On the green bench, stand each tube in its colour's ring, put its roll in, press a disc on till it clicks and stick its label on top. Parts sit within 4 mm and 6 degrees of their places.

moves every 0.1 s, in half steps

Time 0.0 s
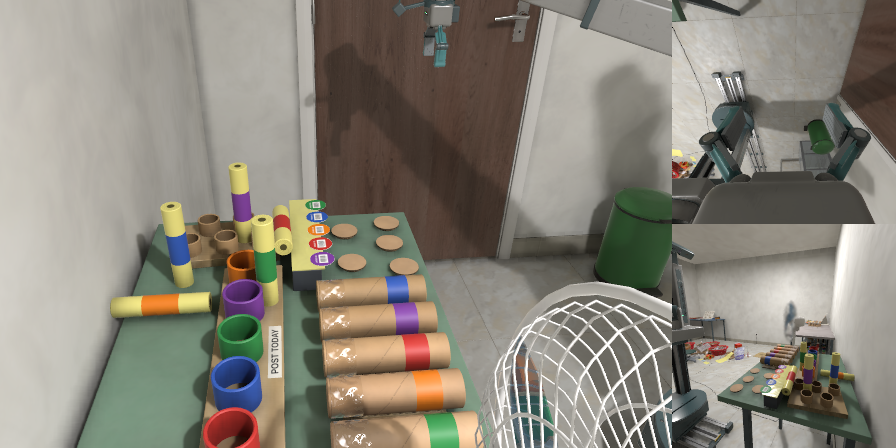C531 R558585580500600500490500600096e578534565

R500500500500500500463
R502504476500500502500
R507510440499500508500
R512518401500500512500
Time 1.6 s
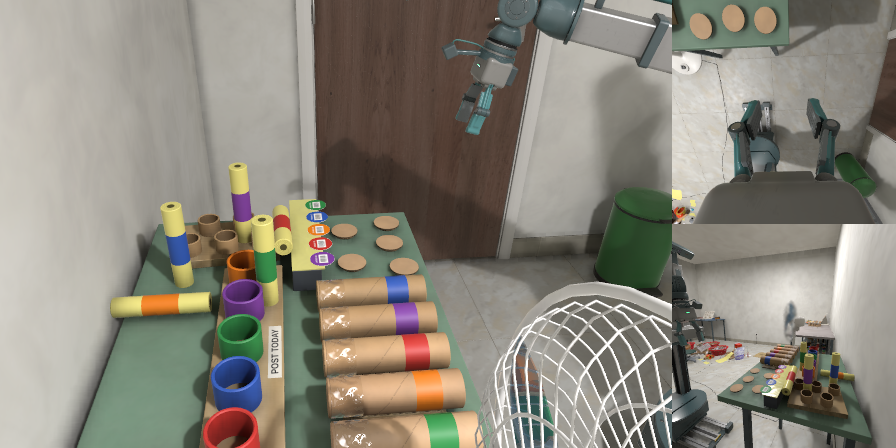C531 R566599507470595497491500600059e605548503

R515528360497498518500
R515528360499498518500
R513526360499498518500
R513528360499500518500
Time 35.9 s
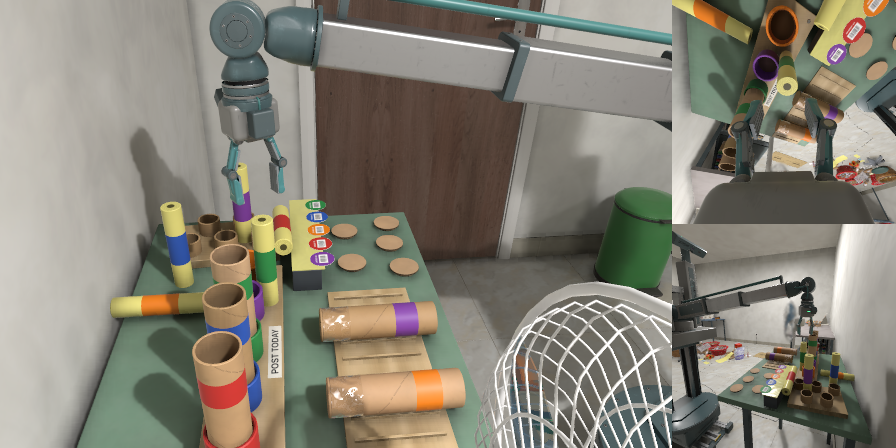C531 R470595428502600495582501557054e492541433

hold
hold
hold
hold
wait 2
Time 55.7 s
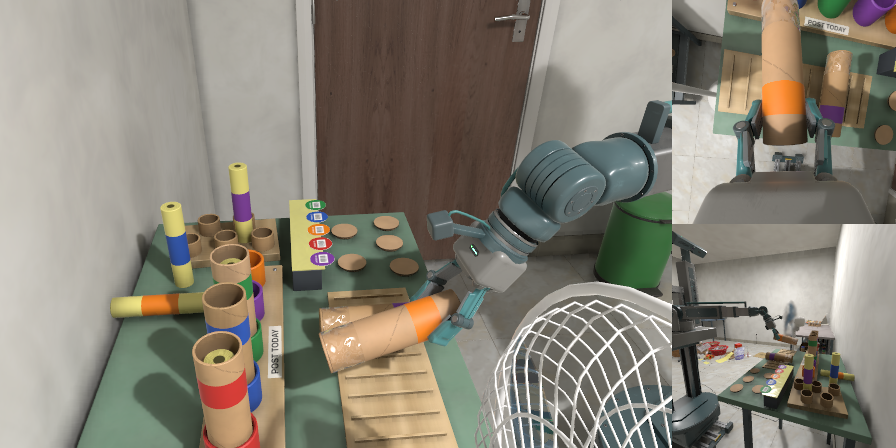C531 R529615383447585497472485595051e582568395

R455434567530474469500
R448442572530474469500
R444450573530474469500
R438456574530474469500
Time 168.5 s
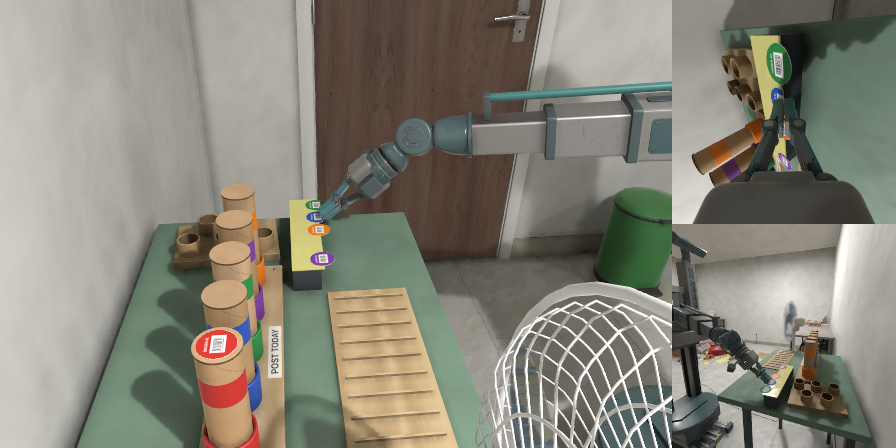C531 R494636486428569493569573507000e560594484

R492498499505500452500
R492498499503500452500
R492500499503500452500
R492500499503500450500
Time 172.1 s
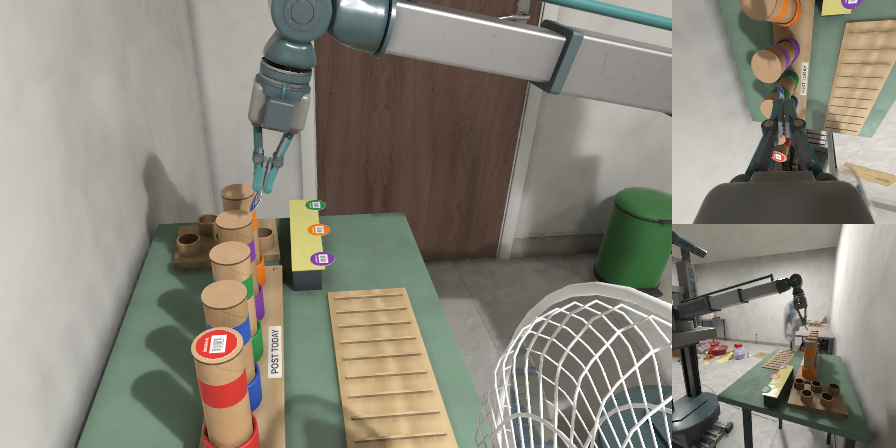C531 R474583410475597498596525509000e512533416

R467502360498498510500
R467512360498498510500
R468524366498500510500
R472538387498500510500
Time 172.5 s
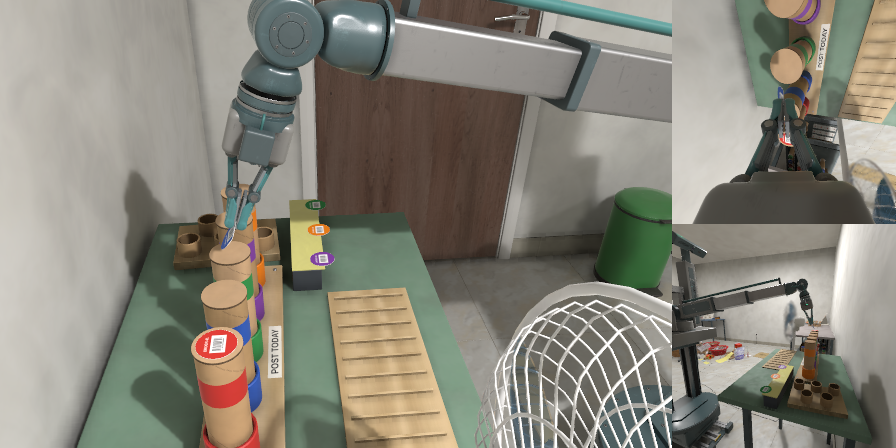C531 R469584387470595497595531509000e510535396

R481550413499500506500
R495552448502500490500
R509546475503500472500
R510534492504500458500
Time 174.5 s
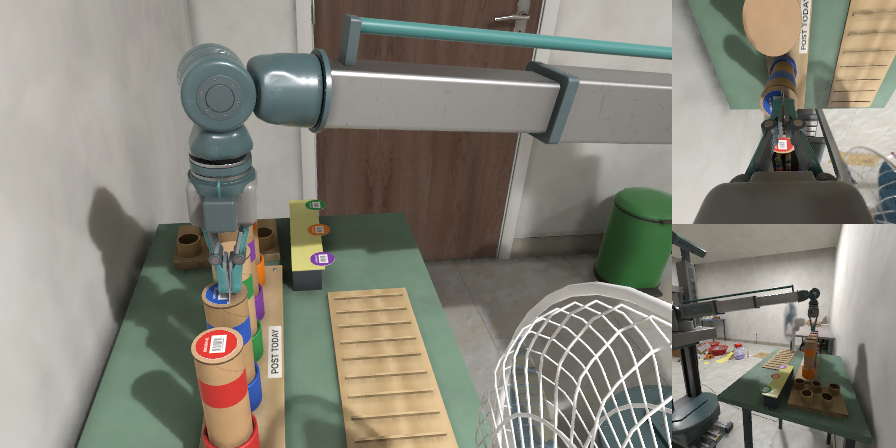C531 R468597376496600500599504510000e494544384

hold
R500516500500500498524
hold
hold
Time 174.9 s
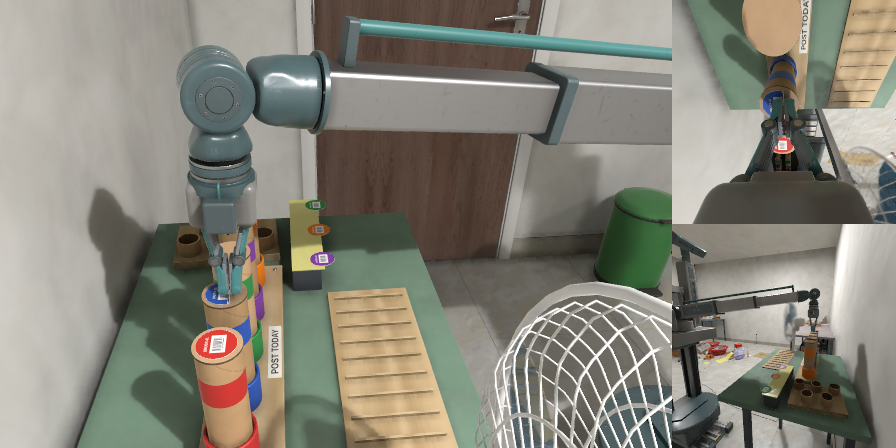C531 R468598376496600500599504510004e493544384

hold
hold
hold
hold
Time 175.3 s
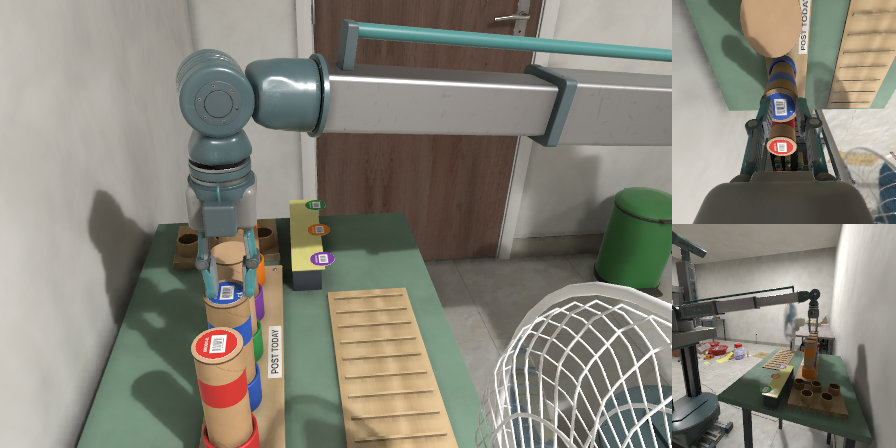C531 R468598376497600500599503510030e493545384

hold
R505478517499500506500
R511454539498500512500
R525450574498500520500
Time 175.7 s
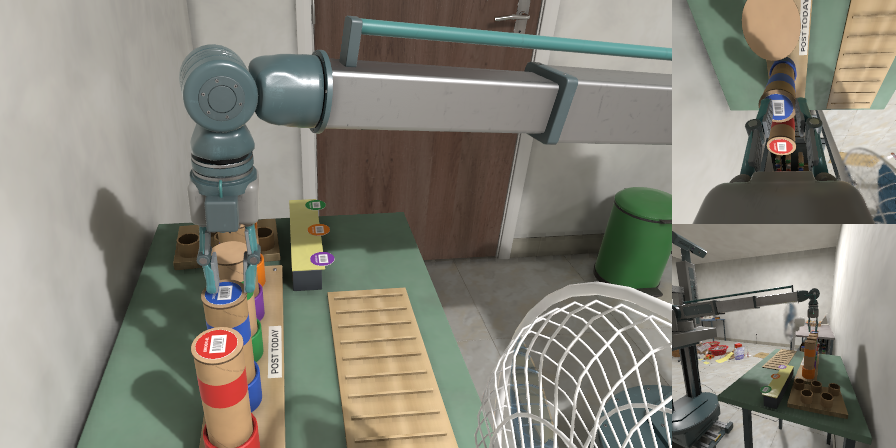C531 R468596378494600500599506510030e495543386

R538466603498500524500
R545498622497500526500
R546514628497500528500
R545524632499500528500
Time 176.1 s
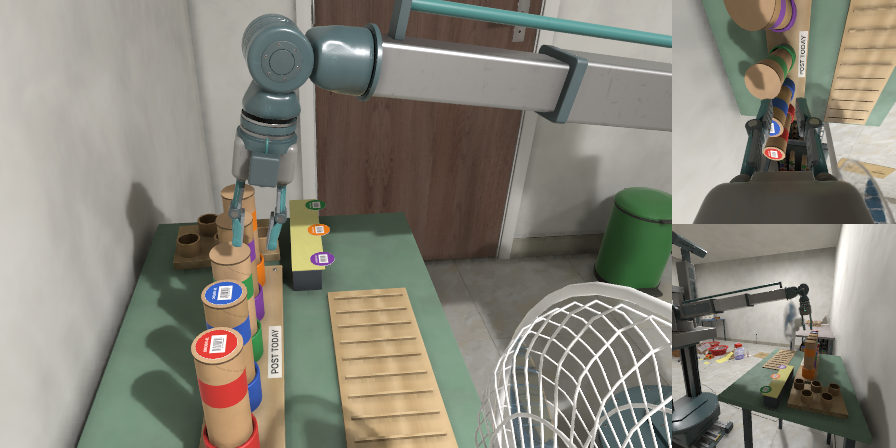C531 R474593396481598498598520509030e510541403

R545530630499500530500
R543534630499500528500
R544536628497500528500
R544538628497500528500
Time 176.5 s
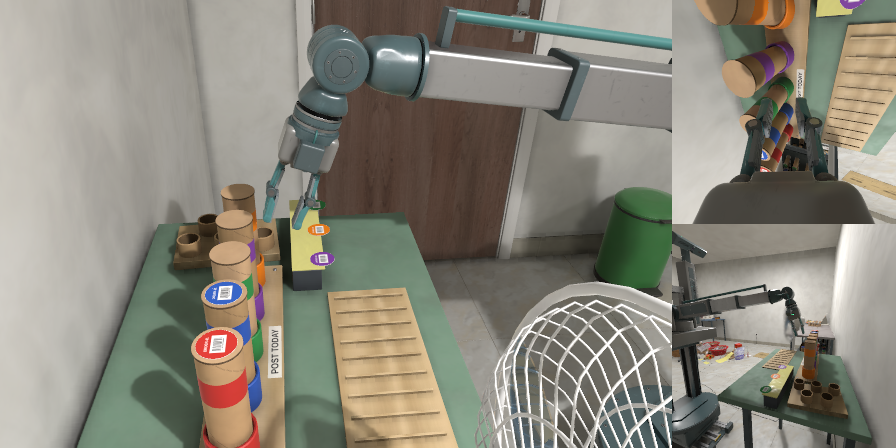C531 R481598418465594496593535509030e526548423

R544542628499500528500
R542542628499500530500
R542544628499500530500
R540546627499500528500
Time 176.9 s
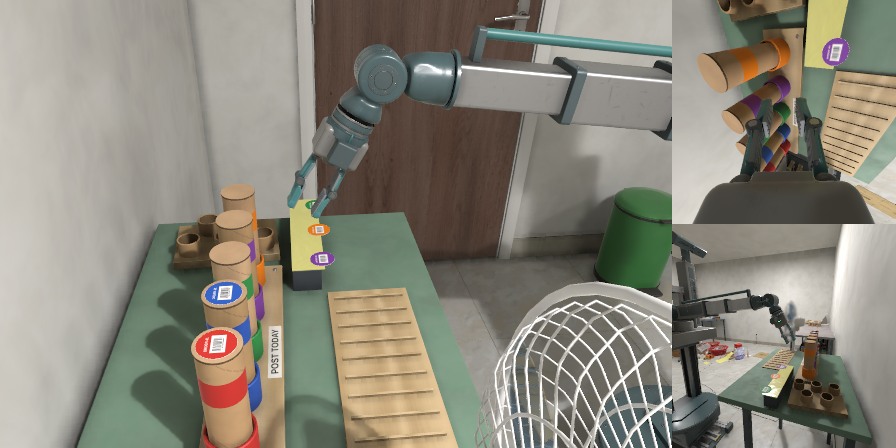C531 R488605439450587495586550508030e541558443

R540546625497500528500
R540548625499500528500
R538548625497500528500
R538550627499500528500
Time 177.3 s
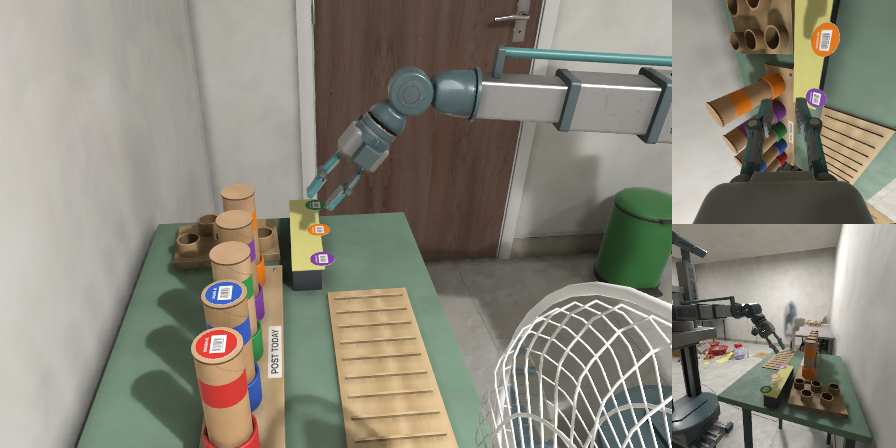C531 R494613459437577493577563508030e555569461

R536552627499502528500
R534554626499502530500
R532556624497502528500
R527558621497500528500
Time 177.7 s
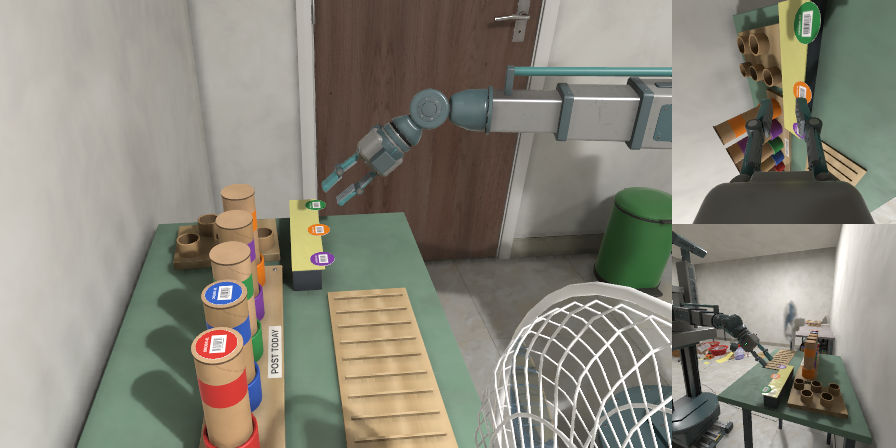C531 R500621480425566492566575506030e567582479

R520558613497500526500
R507554595500500522500
R497548573501502518500
R492532543
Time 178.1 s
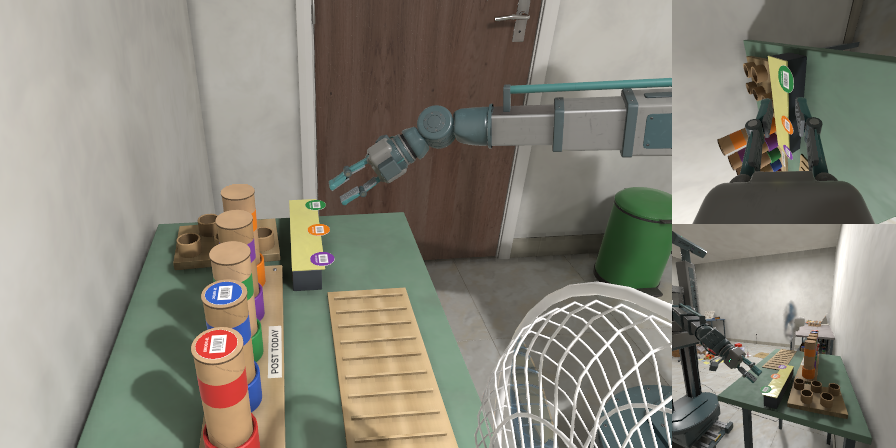C531 R502630496417555491555583505030e572595493

hold
R497506506500500502500
hold
hold
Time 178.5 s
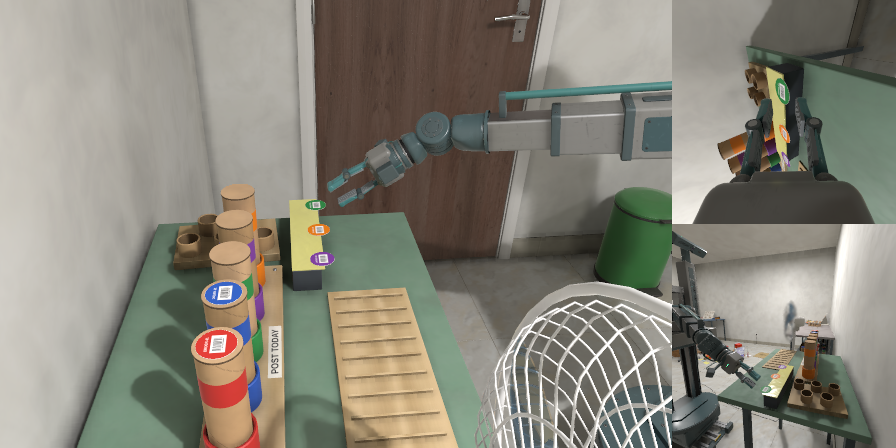C531 R501632499416553492553585505030e572598495

hold
hold
hold
hold
R500498498
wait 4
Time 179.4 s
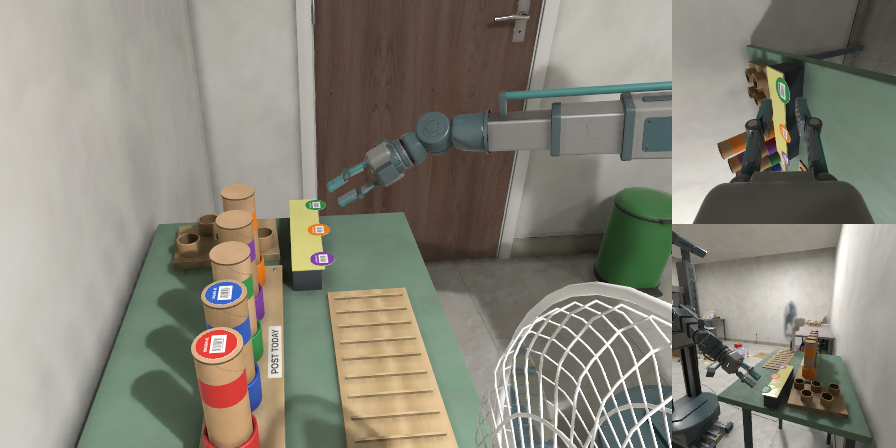C531 R501632498416553492553585505030e572598495

R482512499
R464524497
R456530496
R462526497
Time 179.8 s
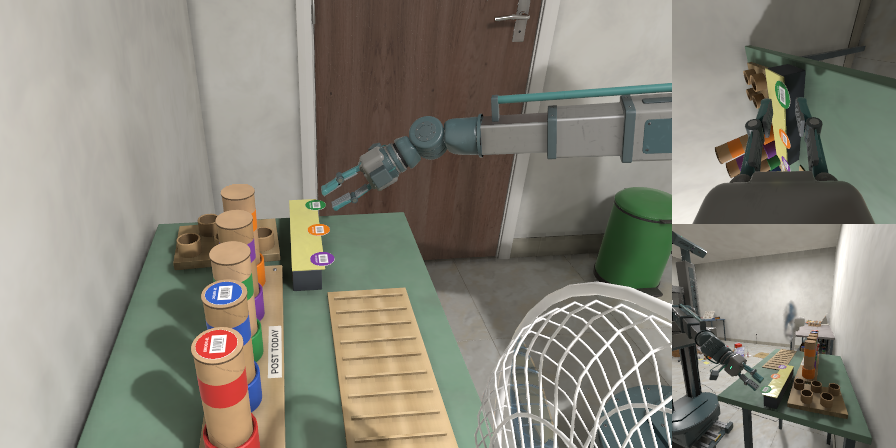C531 R496635498416553492553585505030e568600495

R476516498
hold
hold
R500500500500500500470
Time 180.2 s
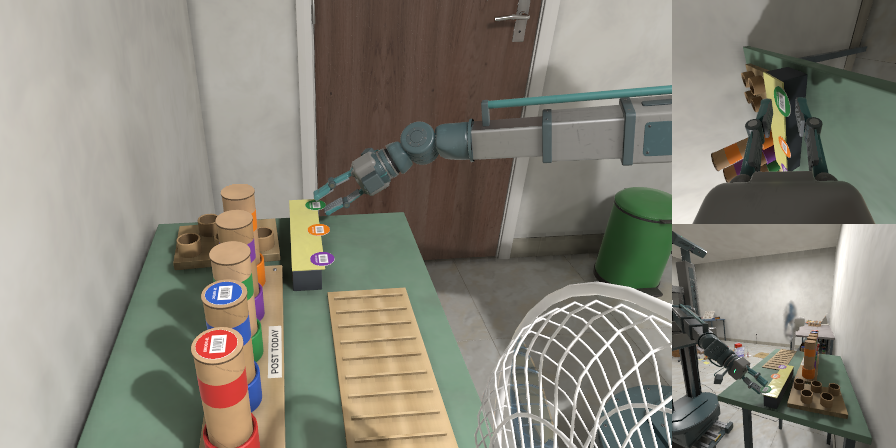C531 R493637498416553492553585505030e565602495

hold
hold
hold
hold
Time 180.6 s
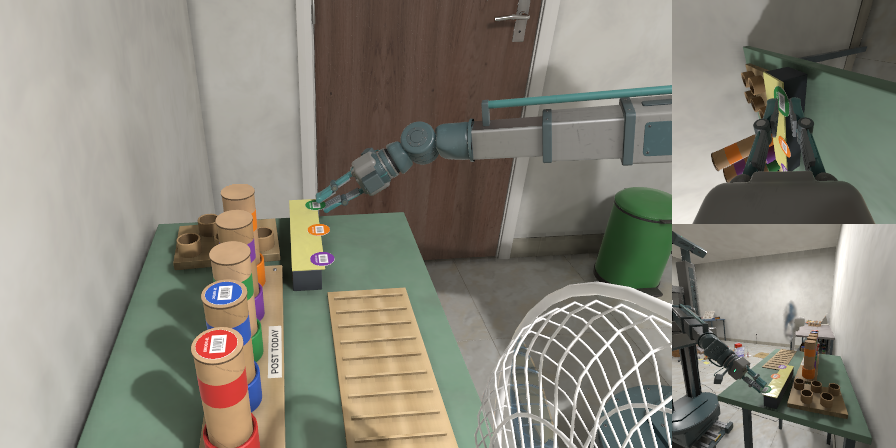C531 R494637498416553492553585505009e565602495

hold
R498500500500500498500
R496498499501500484500
R494498499501500470500
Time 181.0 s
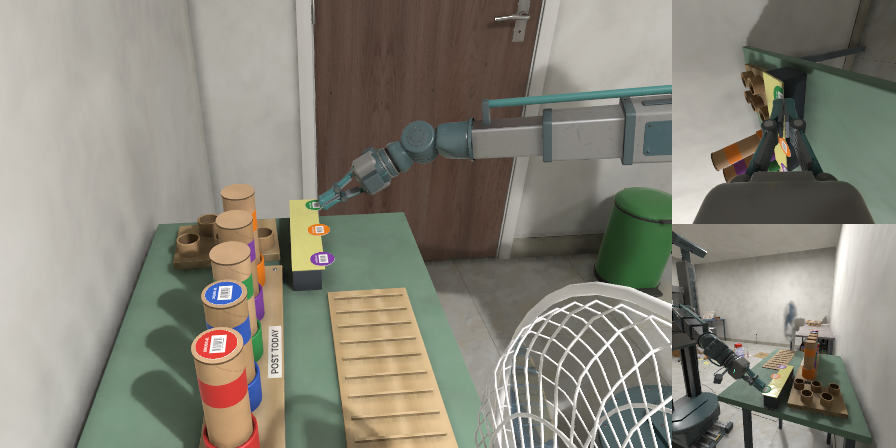C531 R494637498417555492554584505000e564601495

R494496499504500458500
R492496499504500454500
R492496499505500452500
R492496499505500452500
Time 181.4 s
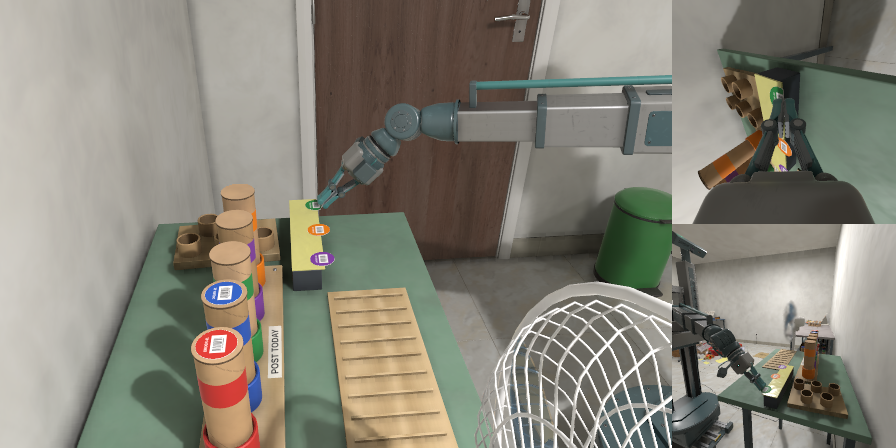C531 R493636498433574494573567507000e555591494

R492498501505500452500
R492498501505500452500
R492500499503500452500
R492500499503500450500
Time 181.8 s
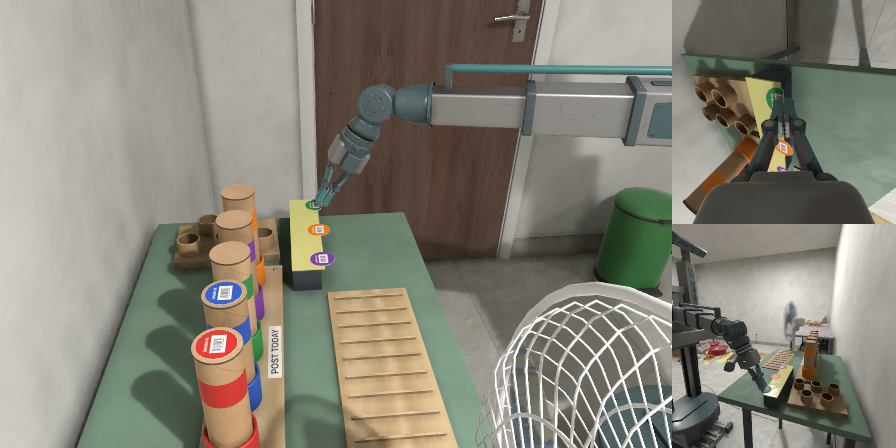C531 R492635498455589496589545509000e541583493

R492500499505500450500
R492500499505500450500
R492502499505500450500
R492500499504500454500
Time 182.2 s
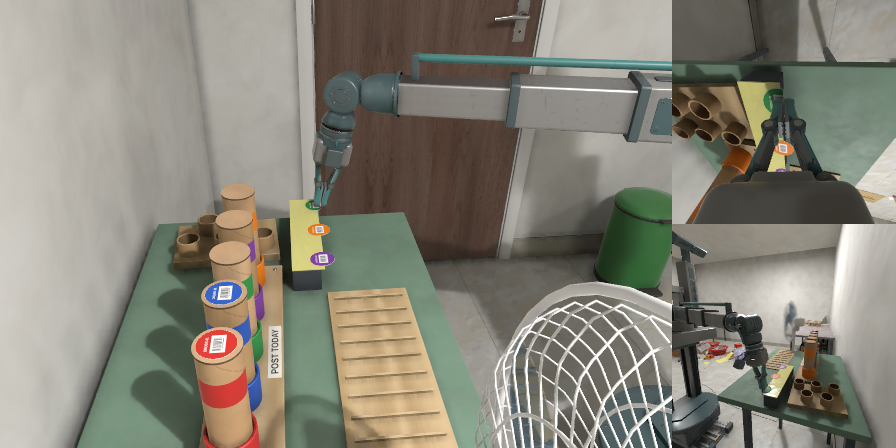C531 R491635497482598498598518510000e525578492

R494494499502500466500
R498486500
hold
R500486500
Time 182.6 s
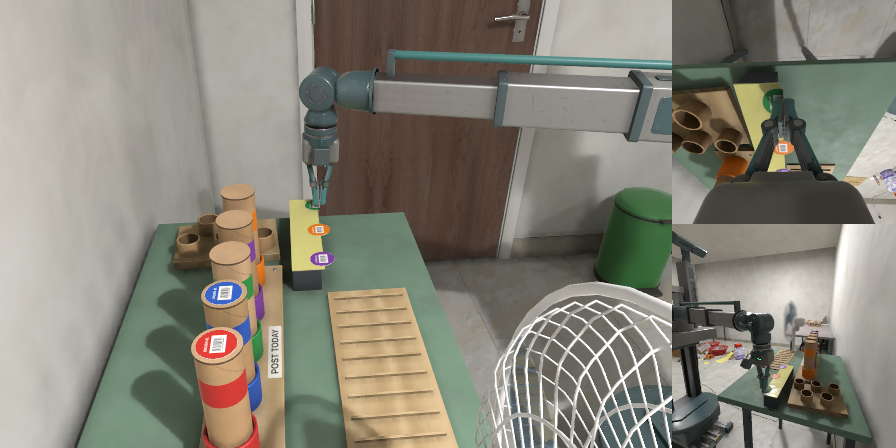C531 R490634497497600500599503510000e516576492

hold
hold
hold
hold
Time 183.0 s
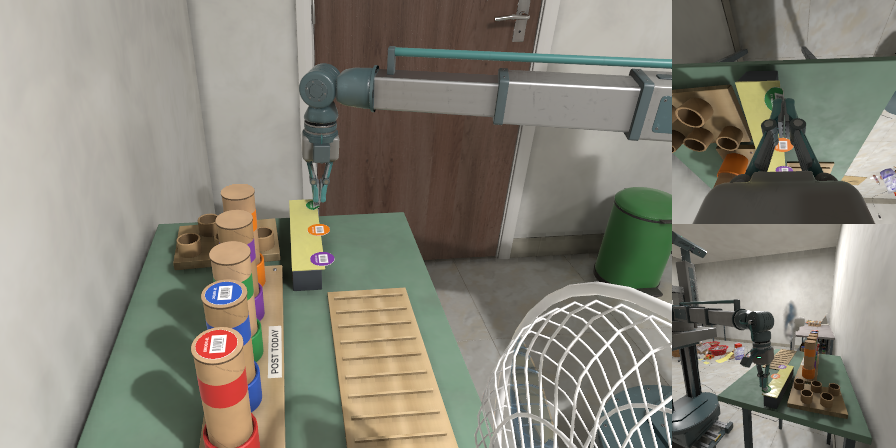C531 R490633497497600499599504510000e516576492

R499464496500500502500
R496428487499500504500
R491394470501500508500
R486384453501500508500
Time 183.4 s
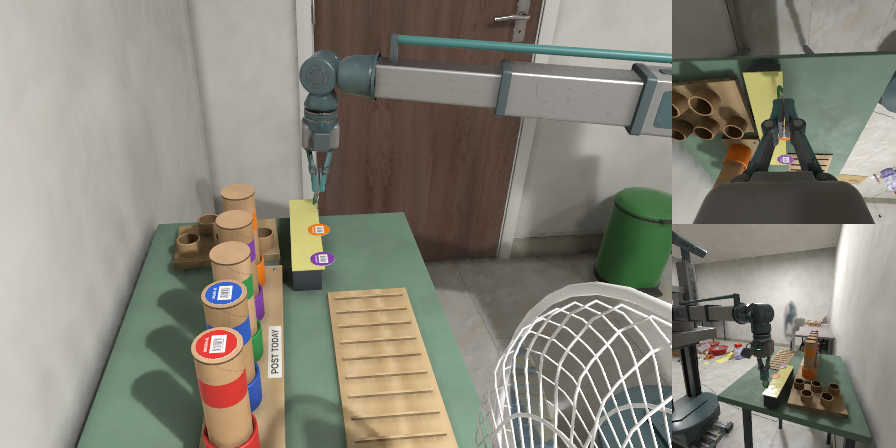C531 R490624496495600499599505510000e517568491

R482388434500500510500
R478394419498500510500
R474404408498500510500
R472412397498500510500
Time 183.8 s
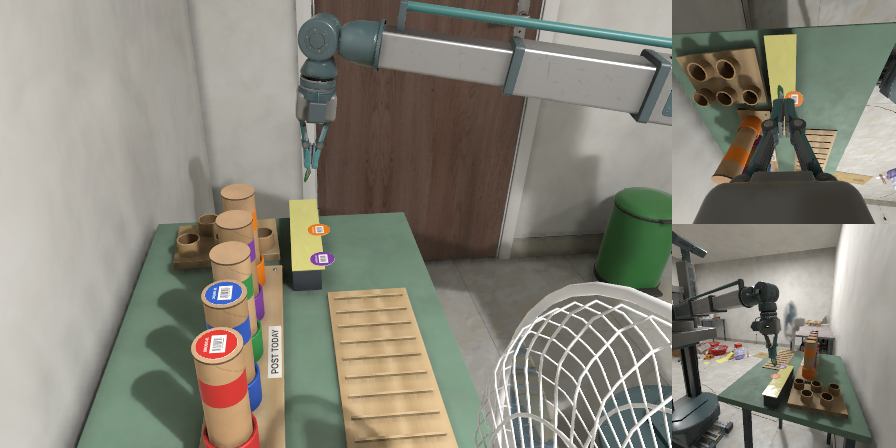C531 R486606484489599499599511510000e517553480

R471420393498500510500
R470428387498500510500
R469434382498500510500
R467442380498500510500
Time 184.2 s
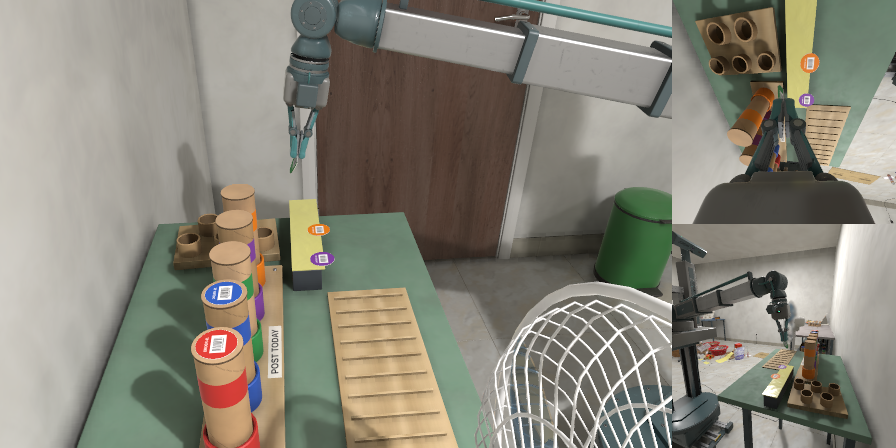C531 R482594466484599499598516509000e515542464

R466448376498500510500
R466456376498500510500
R464462373498500510500
R465468372500500510500
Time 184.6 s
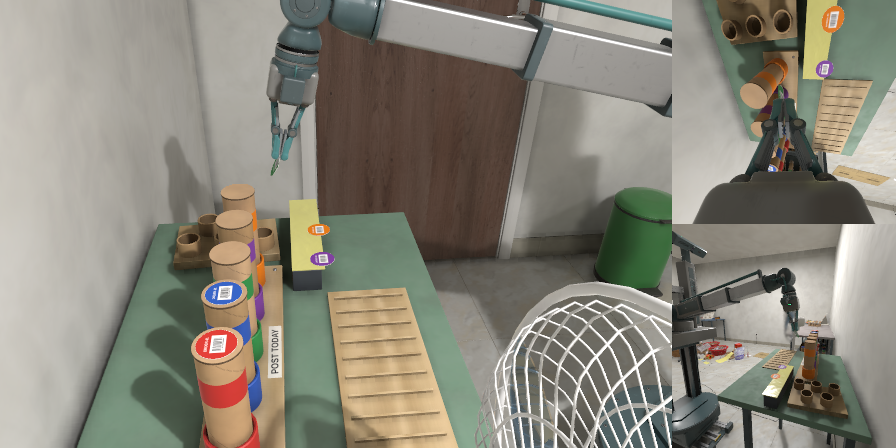C531 R476586445478598498597522509000e513535447

R465476370500500510500
R465484368498500510500
R465492368498500510500
R465500368498500510500
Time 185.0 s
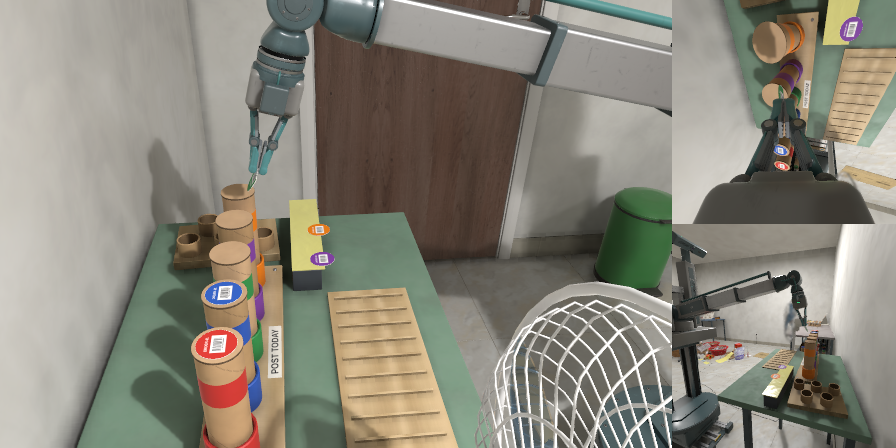C531 R471582424473596498596527509000e510533428

R465512370498500510500
R466524376498498510500
R472540397498498510500
R480550423499500506500
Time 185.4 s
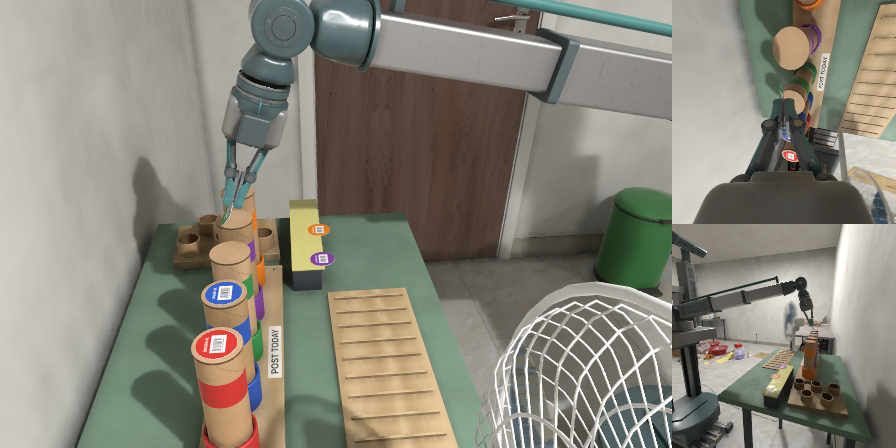C531 R465585404468595497594532509000e508536410

R496552455500500490500
R508546479503500472500
R511534494504500458500
R506526499504500454500
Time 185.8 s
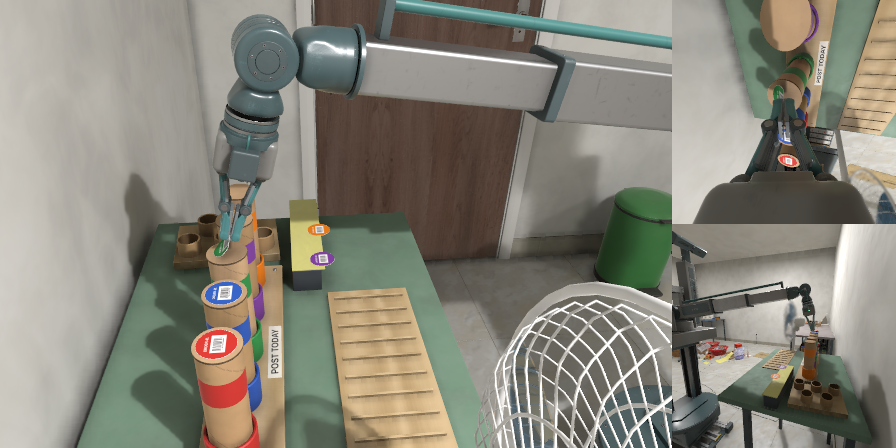C531 R466593398478598498597522509000e502542404

R500516500502500466500
R498508500502500480500
hold
hold
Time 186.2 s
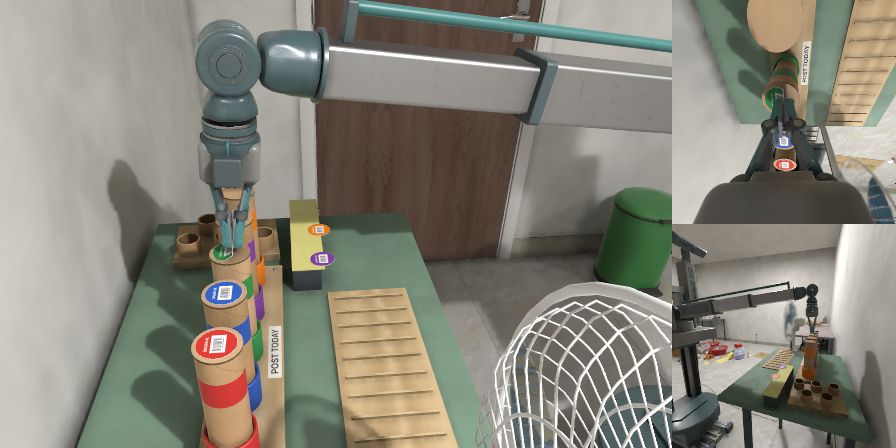C531 R465595398493600499599507510000e494542404

hold
R500506500500500498500
R502512500501500496500
R500518500501500494500
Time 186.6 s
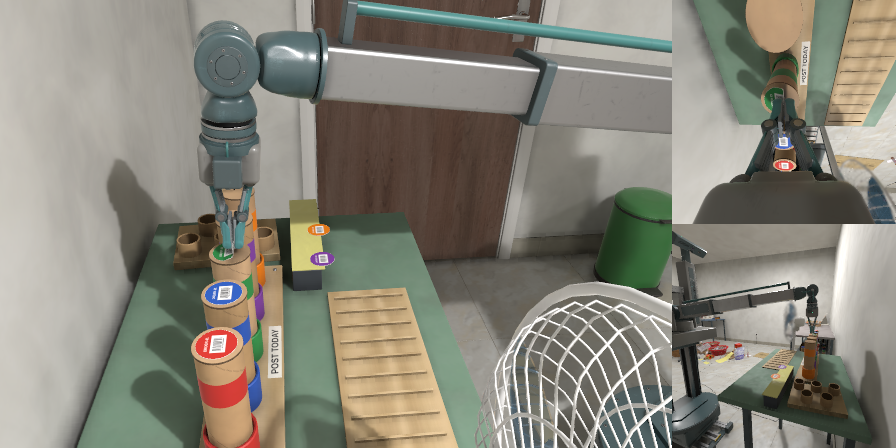C531 R466596398494600500599506510000e493543403

R500518500
R500514500501500496500
R500514500
R498516500
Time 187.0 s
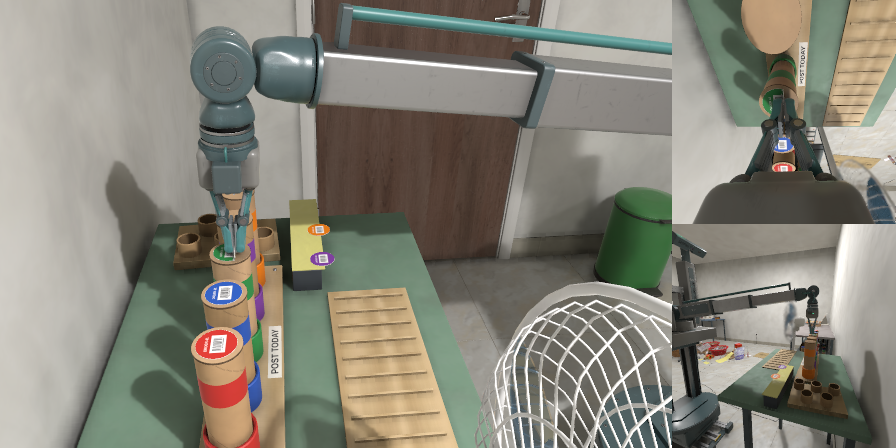C531 R466597398496600500599504510000e492544403

R498514500
hold
R498512500498500500524
hold
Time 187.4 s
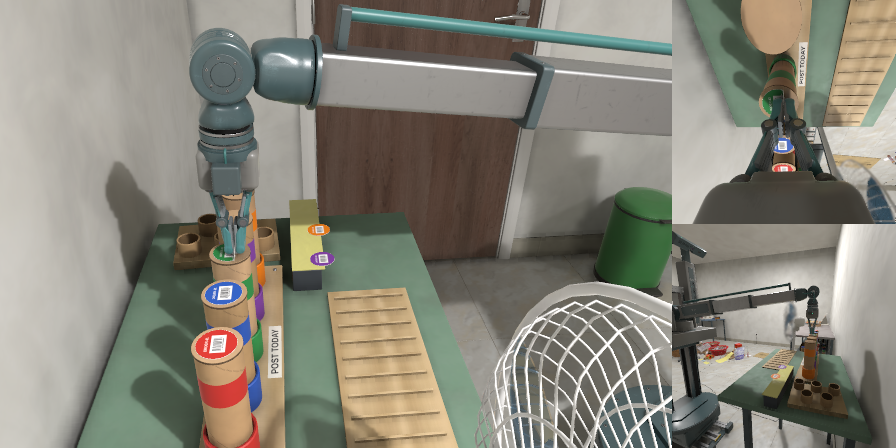C531 R466598398496600500599504510000e492544403

hold
hold
hold
hold
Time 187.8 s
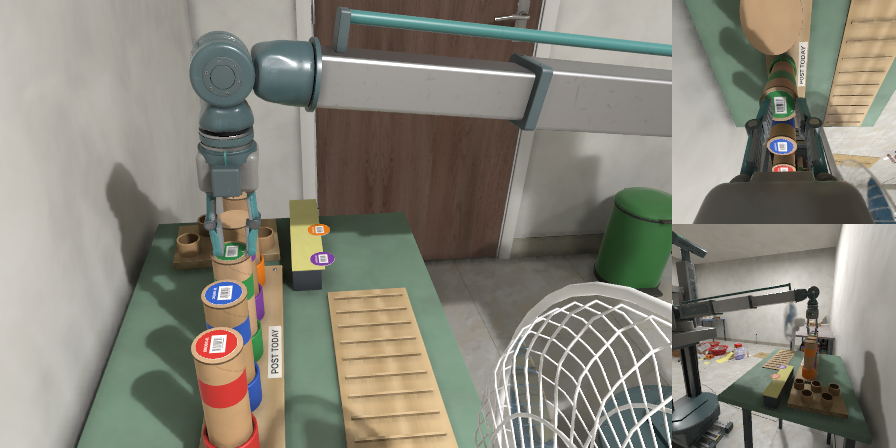C531 R466598398497600499599503510030e492545404

hold
hold
R512474512500500510500
R528452527498500520500
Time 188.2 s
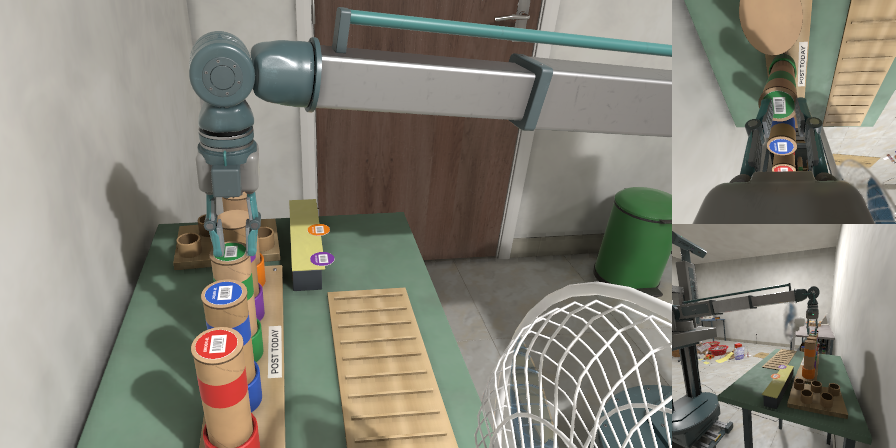C531 R466598398496600499599504510030e492545404

R553458554498500532500
R577488577496500542500
R587528593496500546500
R590550598495500548500
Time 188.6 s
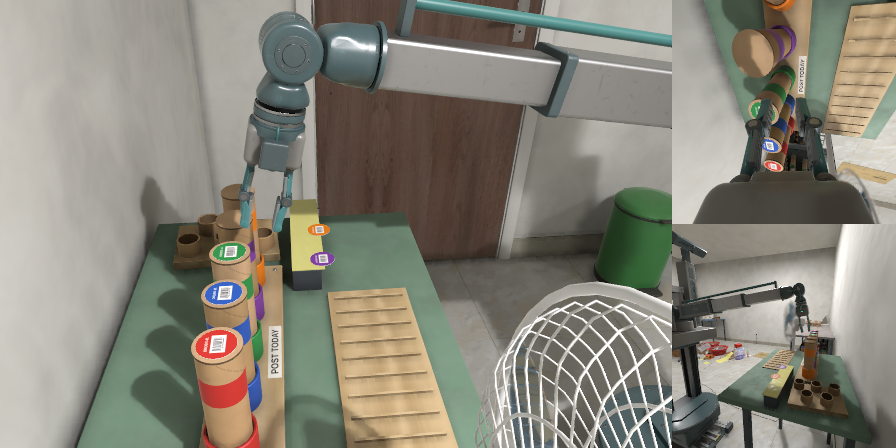C531 R476595409476597497597524509030e514543415

R588562595495500548500
R587570593497500548500
R583574590497500550500
R581578590497500550500
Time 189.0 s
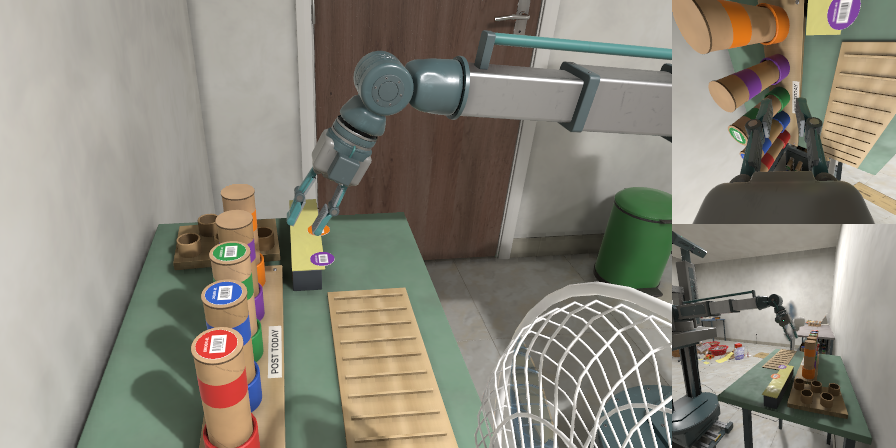C531 R490605424451587495586550508030e543559430

R579582590495500550500
R575586589495500548500
R568588586495500548500
R555588579498500546500
